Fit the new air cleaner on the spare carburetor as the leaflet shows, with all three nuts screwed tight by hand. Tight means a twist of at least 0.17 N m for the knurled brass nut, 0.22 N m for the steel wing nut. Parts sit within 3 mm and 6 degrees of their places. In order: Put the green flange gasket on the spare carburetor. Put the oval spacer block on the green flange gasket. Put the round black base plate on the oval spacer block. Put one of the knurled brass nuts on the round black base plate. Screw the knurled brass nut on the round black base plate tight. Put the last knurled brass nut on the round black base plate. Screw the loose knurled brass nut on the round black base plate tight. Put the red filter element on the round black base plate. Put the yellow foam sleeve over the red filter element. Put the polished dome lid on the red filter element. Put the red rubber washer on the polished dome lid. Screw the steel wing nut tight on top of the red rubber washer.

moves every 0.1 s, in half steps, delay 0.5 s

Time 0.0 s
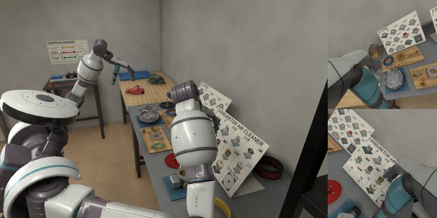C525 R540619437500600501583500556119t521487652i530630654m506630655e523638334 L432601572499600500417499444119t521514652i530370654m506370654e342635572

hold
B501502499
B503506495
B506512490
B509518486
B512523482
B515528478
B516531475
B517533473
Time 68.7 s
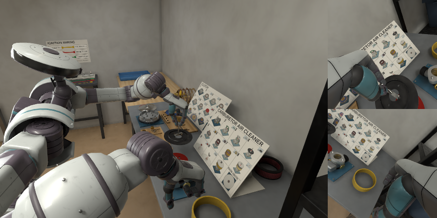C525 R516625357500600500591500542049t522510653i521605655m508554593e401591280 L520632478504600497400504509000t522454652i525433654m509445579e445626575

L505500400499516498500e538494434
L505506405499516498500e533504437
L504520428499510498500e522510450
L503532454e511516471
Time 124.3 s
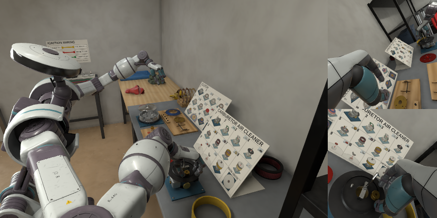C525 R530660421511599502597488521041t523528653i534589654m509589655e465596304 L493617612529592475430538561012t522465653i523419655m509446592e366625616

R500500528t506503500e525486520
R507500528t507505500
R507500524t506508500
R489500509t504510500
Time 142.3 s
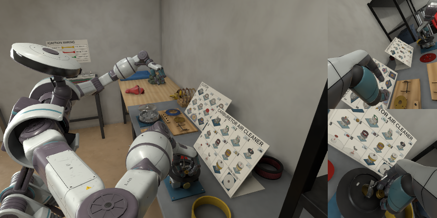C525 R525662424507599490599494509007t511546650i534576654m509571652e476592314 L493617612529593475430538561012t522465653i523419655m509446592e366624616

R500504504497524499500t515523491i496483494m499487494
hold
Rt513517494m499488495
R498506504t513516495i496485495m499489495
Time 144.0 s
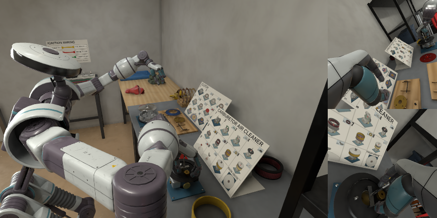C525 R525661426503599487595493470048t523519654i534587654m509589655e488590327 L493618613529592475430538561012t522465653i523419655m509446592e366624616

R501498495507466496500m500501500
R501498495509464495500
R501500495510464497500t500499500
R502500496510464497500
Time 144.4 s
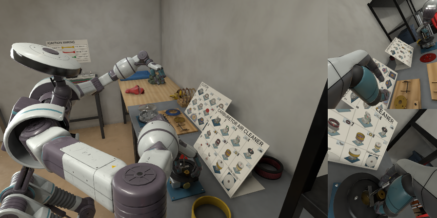C525 R526662425504599488596493472043t522526653i534590655m509589655e486590325 L493618613529593475430538561012t522465653i523419655m509446592e366624616

R504500495509464495500
R505500493507468496500
R503500494506480499500t498499500
Rt496498500
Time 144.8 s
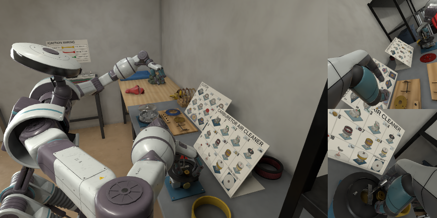C525 R526662425508599494600492496042t521527653i534590655m509589654e476593314 L493617613529592475430538561012t522465653i523419655m509446592e366624616

hold
Rt495496500
Rt495496500
Rt495496500
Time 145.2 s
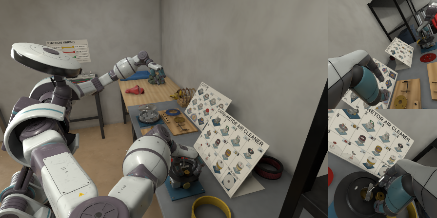C525 R527661424511599501597489520040t524529653i534589655m509590654e467596306 L493617613529592475430538561012t522465653i523419655m509446592e366624616

R502502496t494496500
R511502498t494495500
R516502500
R517502502
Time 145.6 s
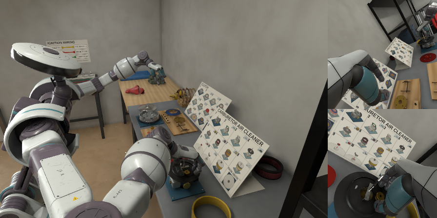C525 R527661425511599503597488521041t523528653i534589655m509590654e467596305 L493618613529593475430538561012t522465653i523419655m509446592e366624616

R512504505t495499500
R507504508t495502500e511490507
R503504510t497505500
R502504511t499507500
R502504508t501508500
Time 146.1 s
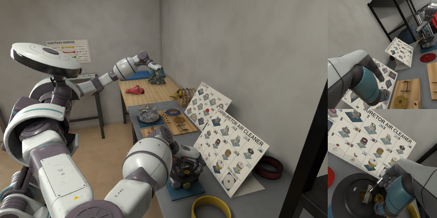C525 R529661425511599503597489521047t521522653i534589655m509590654e468596306 L493617613529592475430538561012t522465653i523419655m509446592e366624616

Rt503510500
R504502502t505511499
Rt506512499
Rt507512499
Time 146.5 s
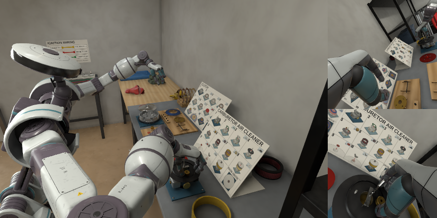C525 R530661427511599502597489521049t516520653i534589655m509590654e470594308 L493617613529593475430538561012t522465653i523419655m509446592e366625616

R507502505499496498500t508513499
R511500507499490498500t508514499
R514500513502488499500t508515498
R516502516502490499500t507516498
R515502514502494499500t505518497
Rt506521497
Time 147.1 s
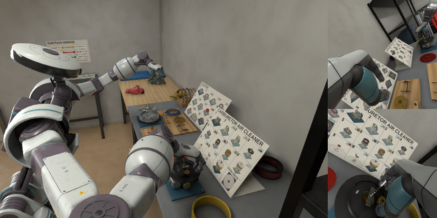C525 R529661427511599502597489521047t517522654i534589655m509590654e470594308 L493617612529592475430538561012t522465653i523419655m509446592e366625616

Rt502519497
Rt498511498
Rt497503499
Rt496498500
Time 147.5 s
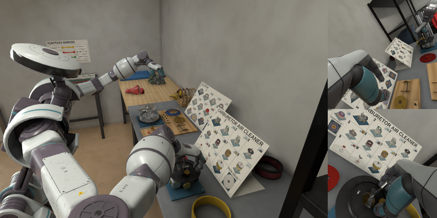C525 R530661429510599503595490529050t521519654i534589655m509590654e471594309 L493617612529592475430538561012t522465653i523419655m509446592e366625616

R499498498t495495501
R501492497t494491502
R501484497500498500500t493489502
R497480495t492487502
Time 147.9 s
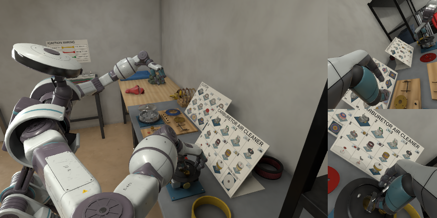C525 R532662431511599503595489529029t527540651i534589655m509590654e471594309 L493618613529593475430538561012t522465653i523419655m509446592e366625616

R492482491499496503500t492487502
R487490482497490506500t491488501
R480498474496484509500t490489501
R477502472496482509500t493492500
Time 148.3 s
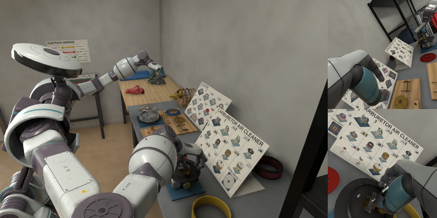C525 R532660431511599504595489529030t526539651i534589655m509590654e471594309 L493618613529593475430538561012t522465653i523419655m509446592e366625616

R480500477496484509500t501501500
R489500488t504504500
Rt505504500
hold
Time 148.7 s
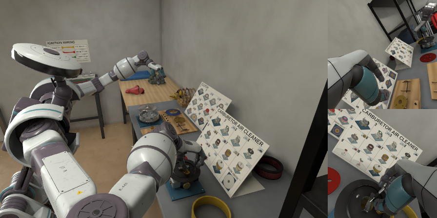C525 R530657429508600503594491534043t520526653i534589655m509590654e467594305 L493618613529592475430538561012t522465653i523419655m509446592e366625616

hold
hold
Rt500501500
Rt500499500i500502501m500499500
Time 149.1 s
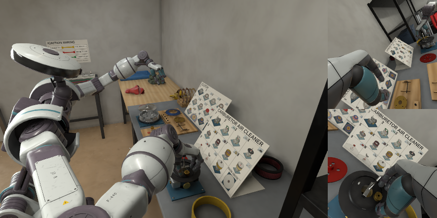C525 R526658424503600501590496543044t519525654i534589655m509590654e463595303 L493617612529592475430538561012t522465653i523419655m509446592e366625616

Rt500491501i498512502m499490496
Rt500477502i495525502m498470472
Rt500468500i491532499m499469454
Rt501473498i493524497m503480452
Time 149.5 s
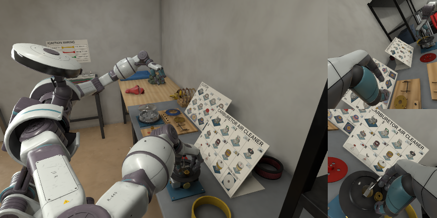C525 R526658424503600501590497543043t521526653i534589655m509590654e463595303 L493617613529593475430538561012t522465653i523419655m509446592e366625616

Rt500481497i493515496m502493471
Rm500497488
Rt500496499m500499492
hold
